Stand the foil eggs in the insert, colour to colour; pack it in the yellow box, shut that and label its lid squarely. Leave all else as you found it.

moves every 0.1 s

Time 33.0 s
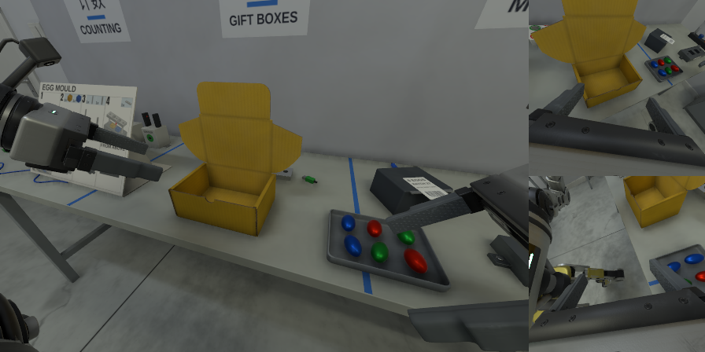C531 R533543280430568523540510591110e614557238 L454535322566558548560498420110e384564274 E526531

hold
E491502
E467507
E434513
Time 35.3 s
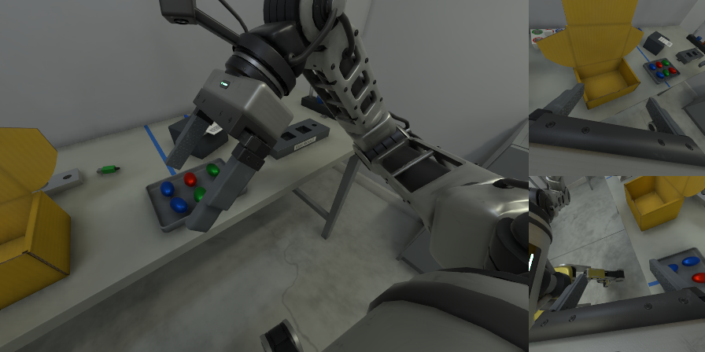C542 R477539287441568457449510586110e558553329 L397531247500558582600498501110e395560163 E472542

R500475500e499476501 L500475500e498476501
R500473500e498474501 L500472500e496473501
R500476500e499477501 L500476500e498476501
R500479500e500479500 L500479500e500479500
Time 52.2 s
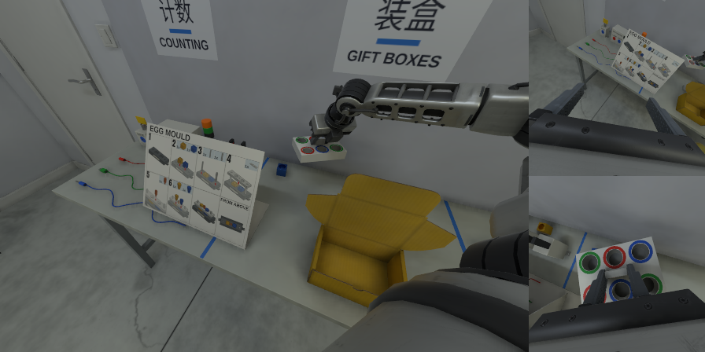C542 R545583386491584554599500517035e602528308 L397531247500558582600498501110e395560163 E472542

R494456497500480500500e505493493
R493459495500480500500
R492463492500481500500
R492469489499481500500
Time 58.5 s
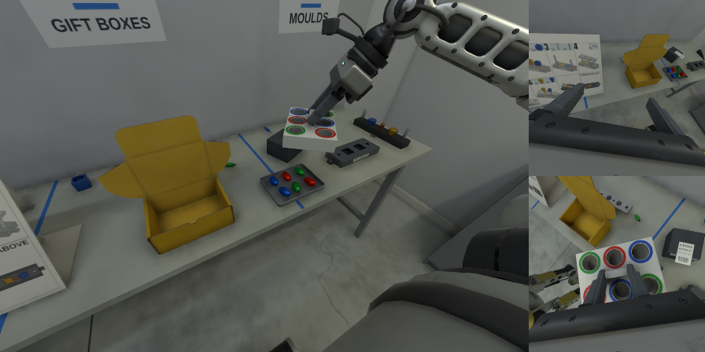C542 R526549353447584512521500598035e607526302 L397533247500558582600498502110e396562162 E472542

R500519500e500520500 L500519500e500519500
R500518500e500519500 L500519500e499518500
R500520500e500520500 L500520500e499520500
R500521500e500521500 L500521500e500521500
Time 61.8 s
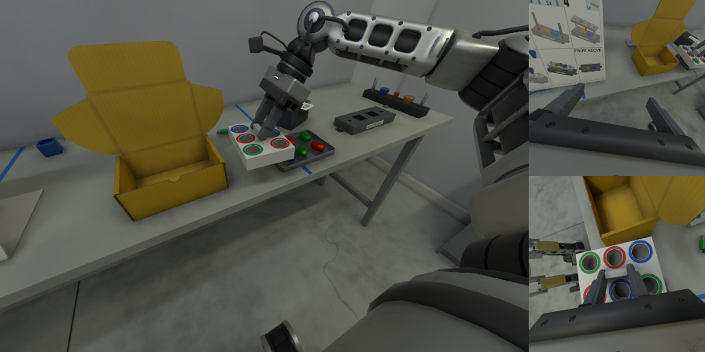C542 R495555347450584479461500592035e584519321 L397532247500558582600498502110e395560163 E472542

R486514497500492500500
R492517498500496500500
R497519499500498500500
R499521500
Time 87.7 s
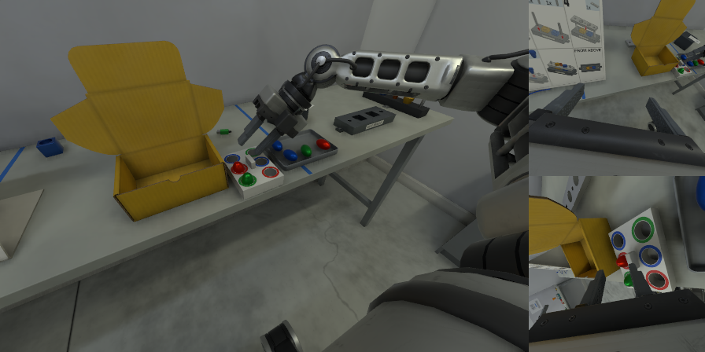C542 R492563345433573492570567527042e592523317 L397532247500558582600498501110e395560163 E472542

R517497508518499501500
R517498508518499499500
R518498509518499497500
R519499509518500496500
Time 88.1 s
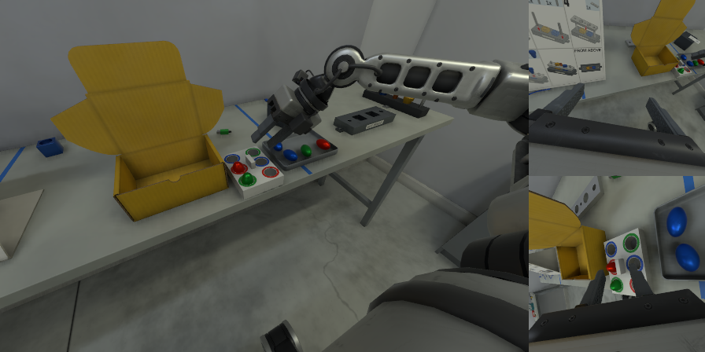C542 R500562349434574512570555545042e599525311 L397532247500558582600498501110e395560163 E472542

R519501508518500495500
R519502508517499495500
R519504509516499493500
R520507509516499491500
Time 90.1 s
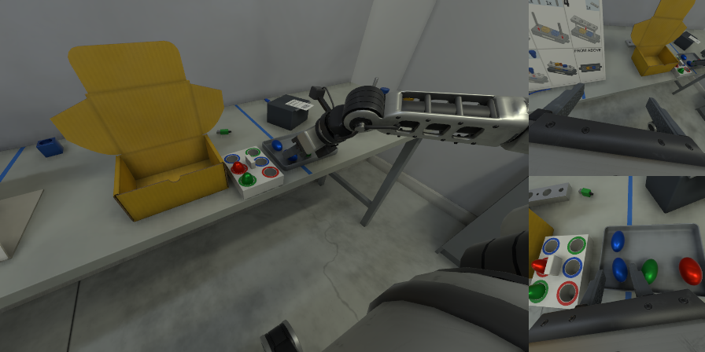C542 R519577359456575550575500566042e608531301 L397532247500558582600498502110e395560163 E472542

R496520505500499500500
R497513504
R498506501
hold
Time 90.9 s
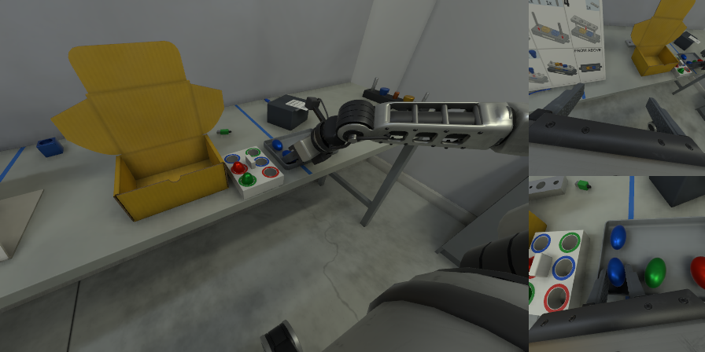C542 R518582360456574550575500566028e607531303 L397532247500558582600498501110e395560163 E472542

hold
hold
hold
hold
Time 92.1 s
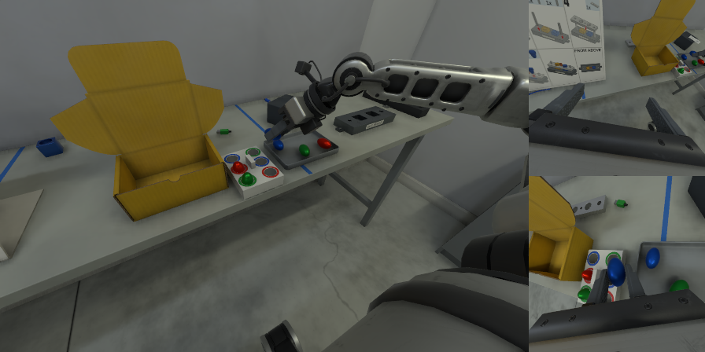C542 R504563358436573525561528574028e602526308 L397532247500558582600498502110e395560163 E472542

R469497493485490507500
R469499493484490506500
R469501493484490504500
R470502493484491503500
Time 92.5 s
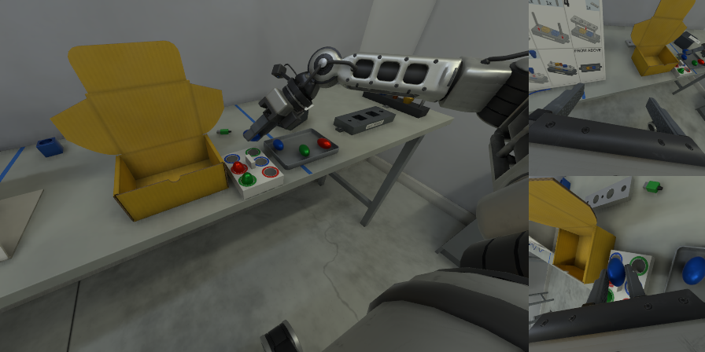C542 R490563355429570498547549573028e592524317 L397532247500558582600498502110e395560163 E472542

R470503493484491501500
R472503493485490500500e464498520
R478503494488492499500
R486503497492496499500
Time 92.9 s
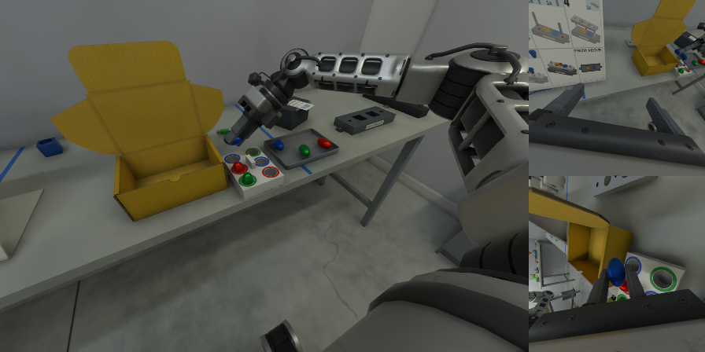C542 R479564353431568475538564567028e578523325 L397532247500558582600498502110e395560163 E472542

R492501498495498500500
R496500499
R499501500499499500500
R500501500
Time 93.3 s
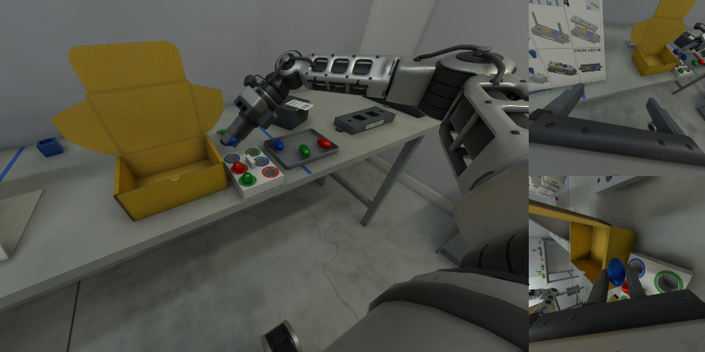C542 R478565352431567471537566565028e575524327 L397532247500558582600498502110e395560163 E472542

hold
hold
R500499500485516493500
R500500500469531487500
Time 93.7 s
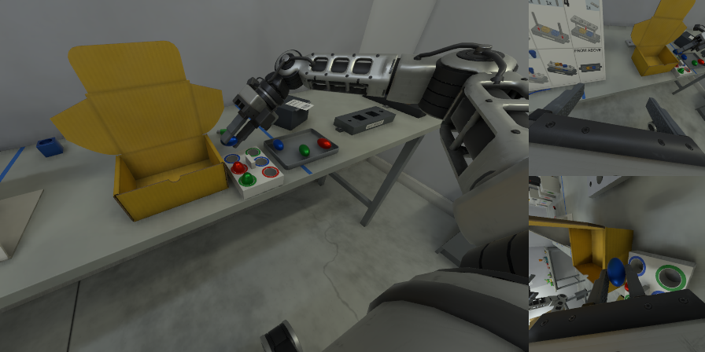C542 R478564352431567472551572548028e574524327 L397532247500558582600498502110e395560163 E472542

R500500500463536484500
R500500500462537484500
R500500500462537484500e497487499
R500500500463537484500
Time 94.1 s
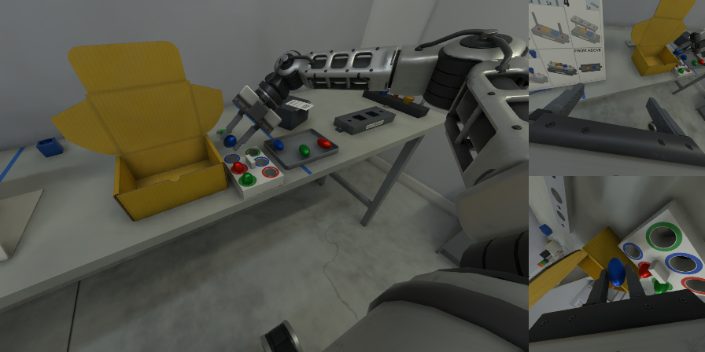C542 R478565352431567471572567482028e574519326 L397532247500558582600498502110e395560163 E472542

R500499500463537484500
R500500500462537484500
R500500500462537484500
R500501500465534485500
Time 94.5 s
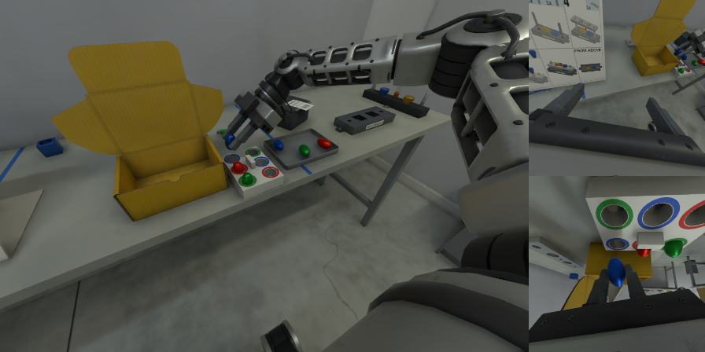C542 R478565352431567472549514414028e572514326 L397532247500558582600498502110e395560163 E472542

R500506500478522491500
R499512500
R499519499499501499500
R499523499
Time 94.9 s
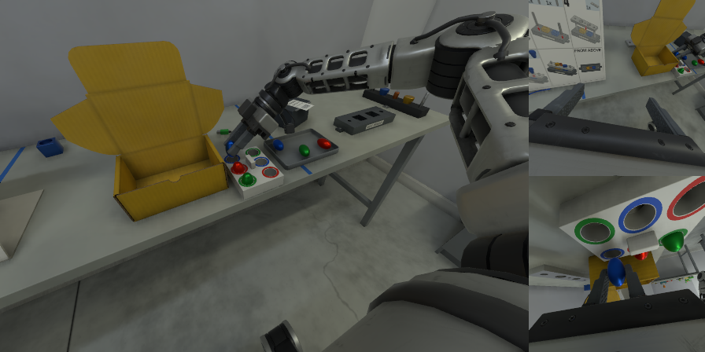C542 R477571352431567472538500407028e571515326 L397532247500558582600498502110e395560163 E472542

R499519499
R499512500500500500508
R499505500
hold
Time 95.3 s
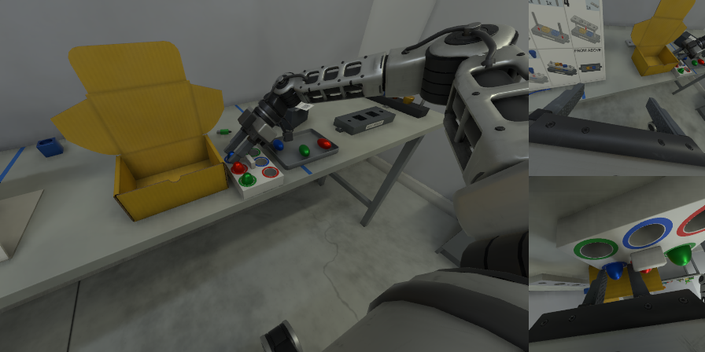C542 R477575352431567472538500407036e570517327 L397532247500558582600498502110e395560163 E472542

hold
hold
hold
hold
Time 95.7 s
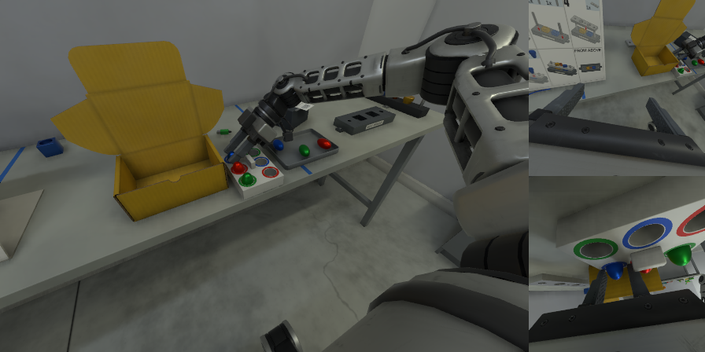C542 R477575352431567472538500408036e570517327 L397532247500558582600498502110e395560163 E472542

hold
hold
hold
R501490501502500501500e503492497
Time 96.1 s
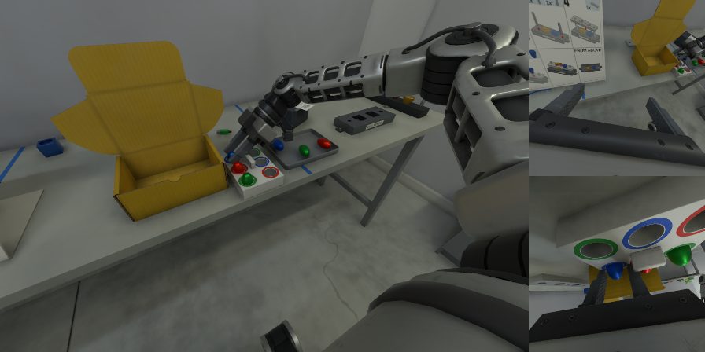C542 R477575352431567472538500408036e570517327 L397532247500558582600498502110e395560163 E472542

R503480502504500501500
R503475502506501502500
R503479502508499502500e512498495
R502487501519485506500
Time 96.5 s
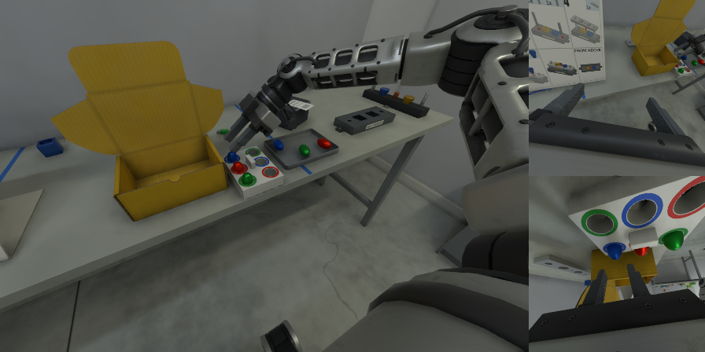C542 R478565353430568478540513409036e574513325 L397532247500558582600498501110e395560163 E472542

R500495500531471510500
R500499500537464512500
R500500500538463513500
R500501500538463513500
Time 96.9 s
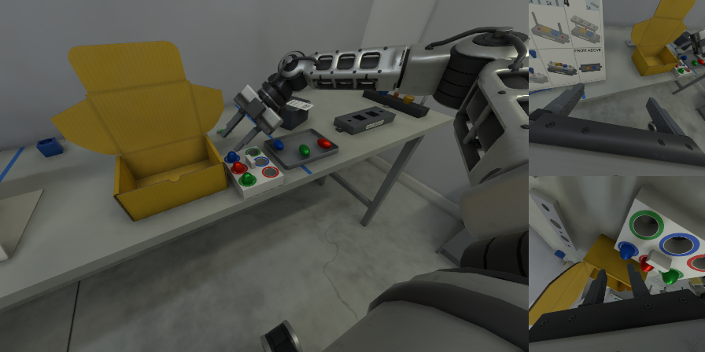C542 R479565353429567478569560461036e576519325 L397532247500558582600498501110e395560163 E472542

R500500500537465512505
R503499502527478507500
R506498504517493502500
R510496506514502500500
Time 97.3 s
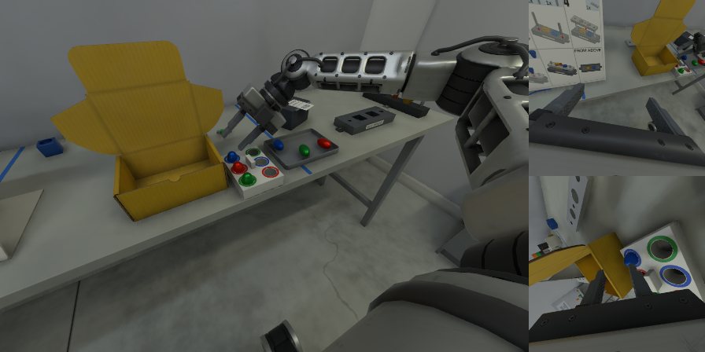C542 R480564354429569485569572504041e579521324 L397532247500558582600498501110e395560163 E472542

R514496507517503500500
R516496509518503499500e519492488
R515496509518503498500
R515496509518503497500
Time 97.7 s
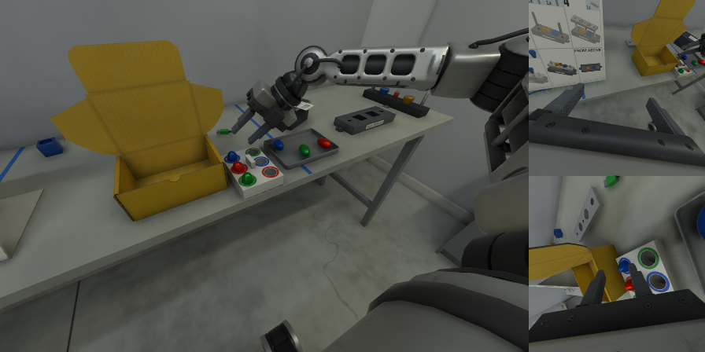C542 R487562358431572507571567520041e587518319 L397532247500558582600498501110e395560163 E472542

R517497509518503496500
R517498510518503495500
R517499510518503493500
R518501510517502491500
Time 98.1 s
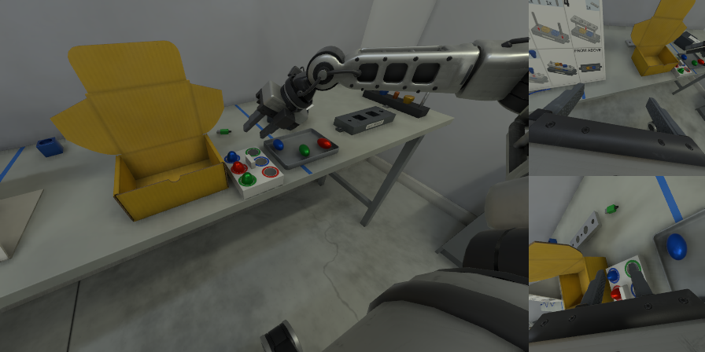C542 R494562362438573529578553533041e593517315 L397532247500558582600498501110e395560163 E472542

R519502510516502489500
R519504510514503488500
R518506510514502488500
R519509510513502486500
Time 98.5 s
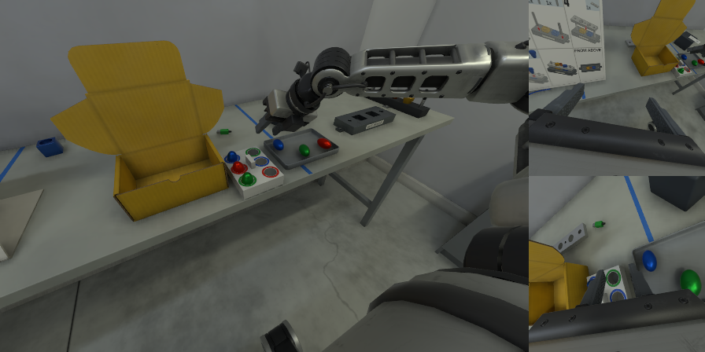C542 R502564366452574547586531540041e595517313 L397532247500558582600498501110e395560163 E472542

R519511510512502485500
R518512510510502485500
R517512509509502486500
R512508506507502490500
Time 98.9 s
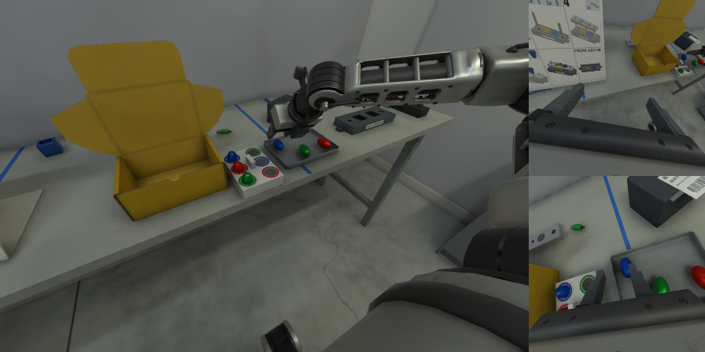C542 R510569370470575559592506540041e594517314 L397532247500558582600498502110e395560163 E472542

R507505503504501494500
R504503502502500497500
R502502501501500498500
hold
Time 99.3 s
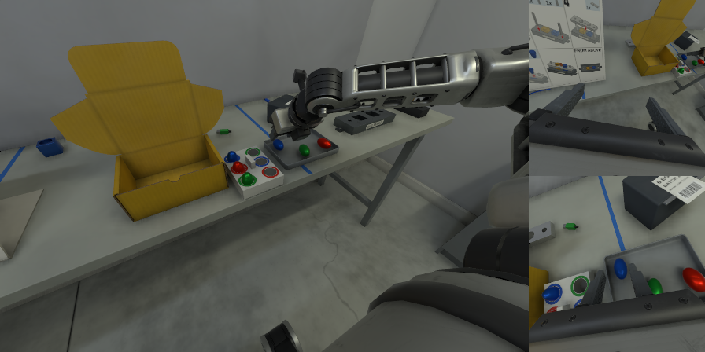C542 R511570370473574561592501539041e594517314 L397532247500558582600498501110e395560163 E472542

R500500500
hold
hold
R502507504e501508501
R503514507e501513502
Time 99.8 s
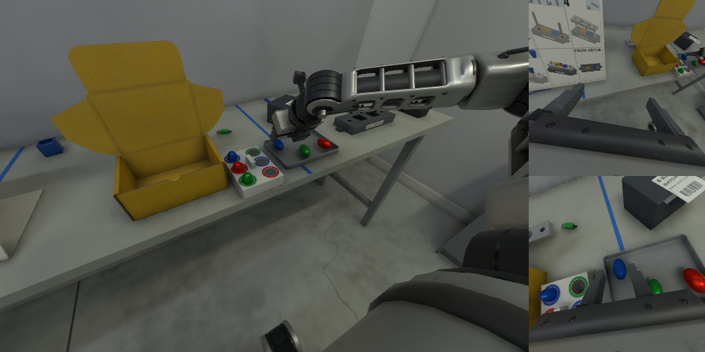C542 R512572371474574561592500539041e594518315 L397532247500558582600498501110e395560163 E472542

R502522509
R500524509
R499520507
R499514504
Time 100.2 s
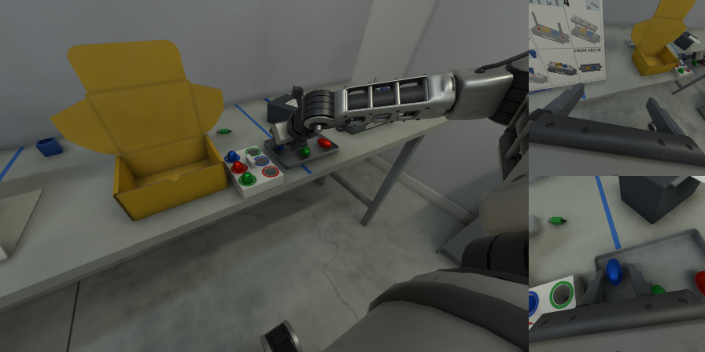C542 R512580375473574561592500539041e592522316 L397531247500558582600498502110e395560163 E472542

R499507502
hold
hold
R500501500500500500486
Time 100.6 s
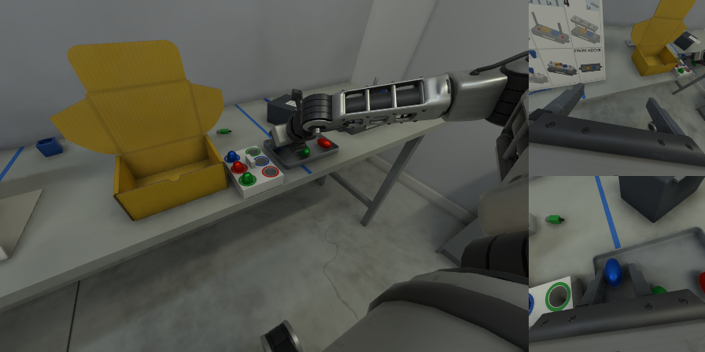C542 R512582375474574562592500539041e592522317 L397531247500558582600498502110e395560163 E472542

hold
hold
R500501500500501500497
hold
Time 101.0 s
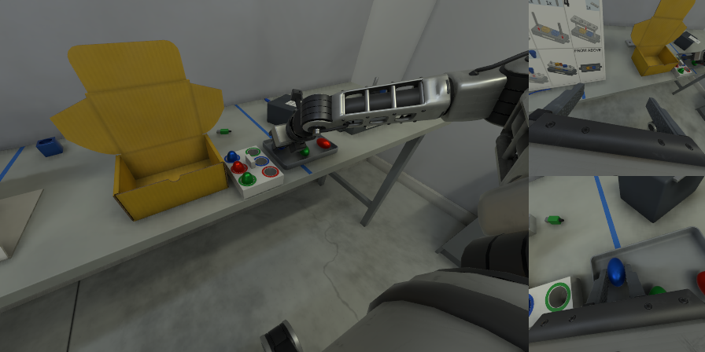C542 R512582375474574562592500539028e592522317 L397531247500558582600498501110e395560163 E472542

hold
hold
hold
R499489499499499501500
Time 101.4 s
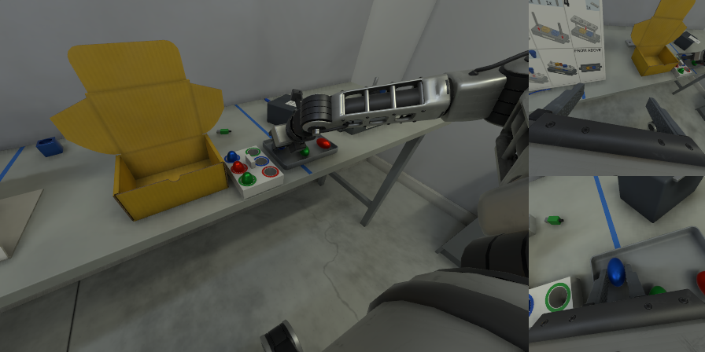C542 R512581375474574562592500539028e591522317 L397531247500558582600498502110e395560163 E472542

R498477498498499503500
R496467496496498507500
R495466493493498510500
R494474492491497512500
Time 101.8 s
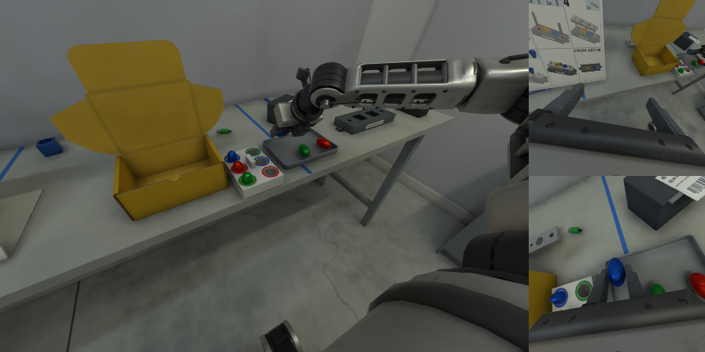C542 R510568373464575555590514541028e595521314 L397531247500558582600498501110e395560163 E472542

R494485490489497513500
R494491489487497513500
R493492488487497513500e507501494
R493494487486496512500e504499496
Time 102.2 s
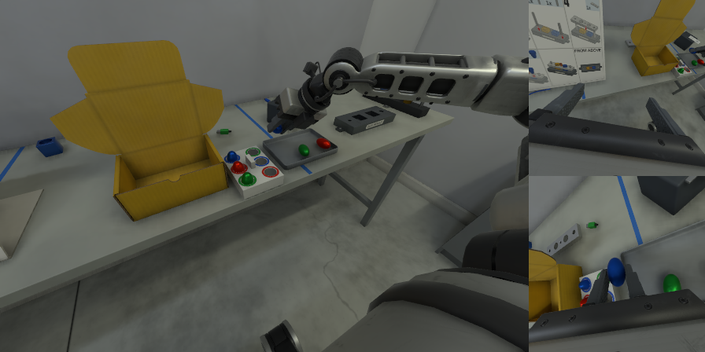C542 R507564368447575539583539540028e599522311 L397532247500558582600498501110e395560163 E472542

R493495487485496510500e502499498
R493497487484497508500e498502502
R492498487484497507500e496502504
R492500486483496506500
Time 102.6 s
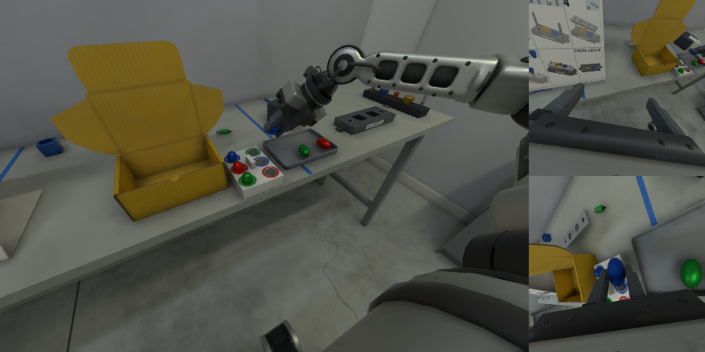C542 R504563362436575518576557533028e599523311 L397532247500558582600498502110e395560163 E472542

R492501486482496505500
R493501486482496503500
R493501486482496501500
R493502486482497500500
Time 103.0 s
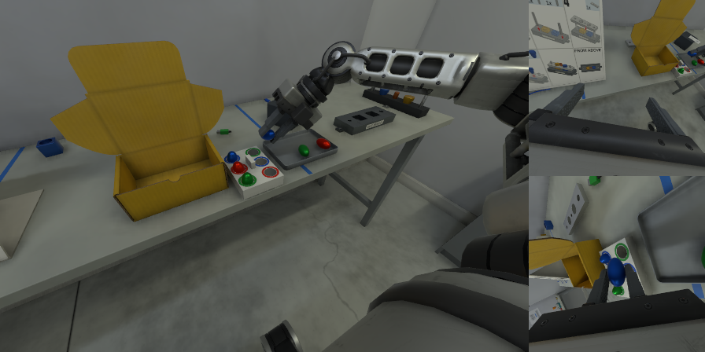C542 R501563356433574494572567520028e595522314 L397532247500558582600498502110e395560163 E472542

R493502486482497498500
R493503486482496497500
R493503487483496497500
R495502490487497497500
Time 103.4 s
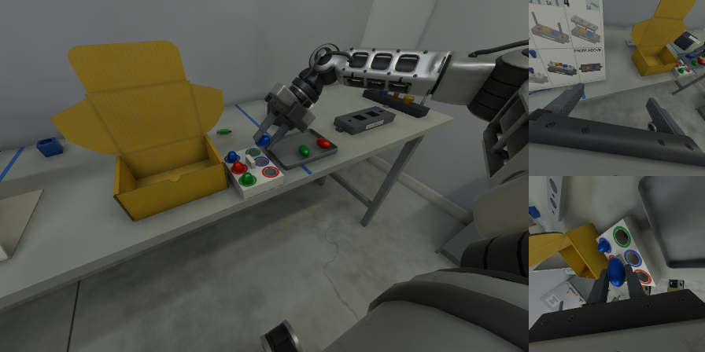C542 R498564351436572472573568506028e589522319 L397532247500558582600498502110e395560163 E472542

R497501493491498498500
R499501496495499499500
R499501498497500499500
hold
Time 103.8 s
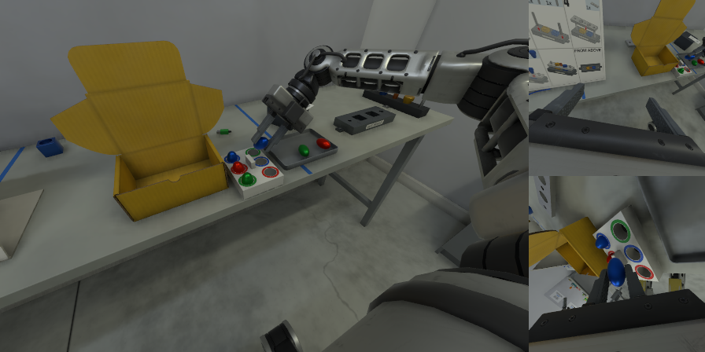C542 R497565349438571466575567502028e586522321 L397532247500558582600498502110e395560163 E472542

R500500500
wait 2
R500500500486516493500e499492499
R500500500472532485500
R500499500467538481500
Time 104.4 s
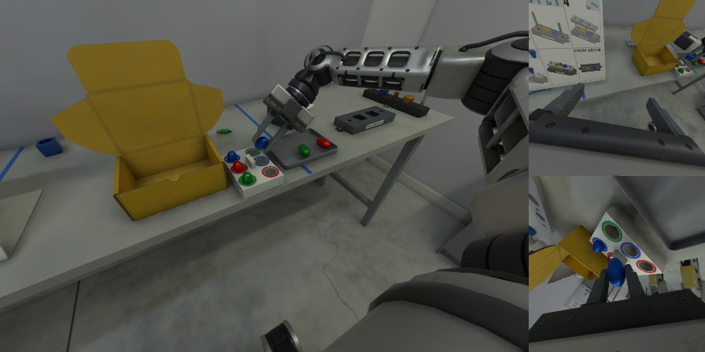C542 R497564349438570466578556472028e585519320 L397531247500558582600498502110e395560163 E472542

R500500500466539481500
R500500500466539481500
R500501500468536482500
R500506500480523488500
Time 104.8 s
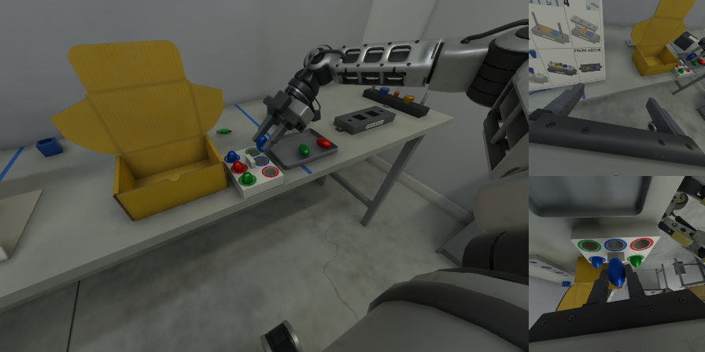C542 R497565349438570466554507416028e585516320 L397531247500558582600498502110e395560163 E472542

R499512499
R499519499
R499522499500500500500
R499519499
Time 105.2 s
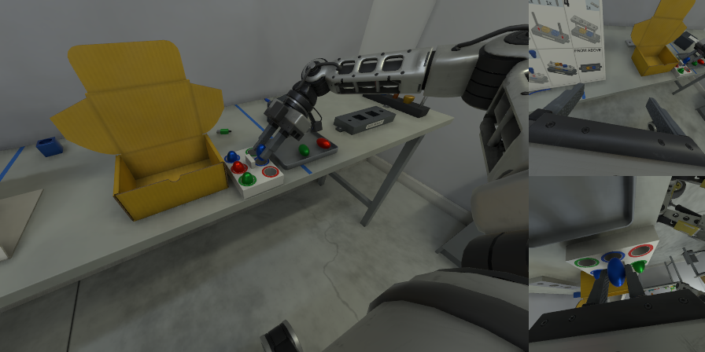C542 R497572349438571466548500412028e584518321 L397531247500558582600498501110e395560163 E472542

R499512499500500500508
R499505500
hold
hold
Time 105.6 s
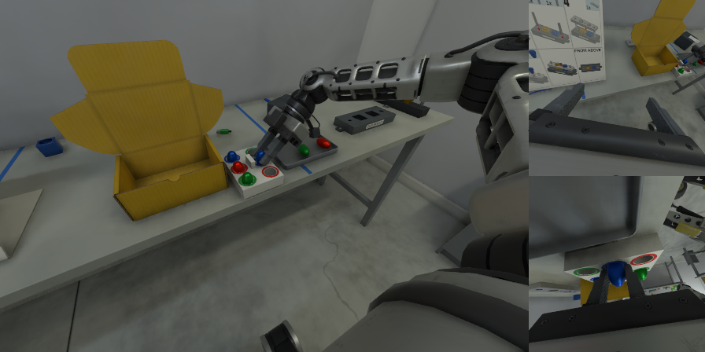C542 R496575349438571466548500412028e583519322 L397531247500558582600498502110e395560163 E472542

hold
hold
hold
hold
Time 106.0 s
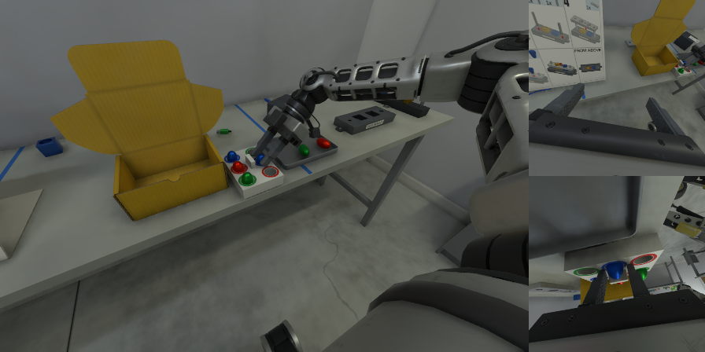C542 R497575349438571466548500412036e583519322 L397531247500558582600498502110e395560163 E472542

hold
R502490501503501501500
R503481501505501503500
R503476501506501503500
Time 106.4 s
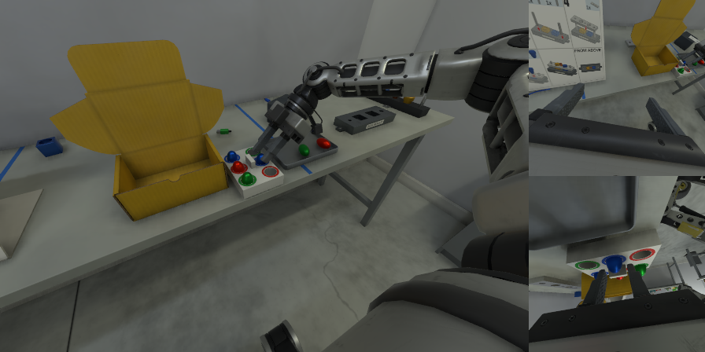C542 R497571349436571469547504412036e586518320 L397531247500558582600498501110e395560163 E472542

R503478502508498503500
R501486501518484508500
R501495500529469513500e503503499
R500500500534462514500
